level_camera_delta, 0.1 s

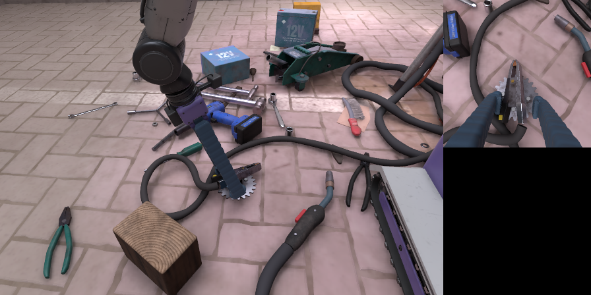R -6 584 546, 28 95 13, 42 1 -91, 72. Camera 630, -3 65 76, 100 4 0

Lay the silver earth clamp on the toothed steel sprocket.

R497483499
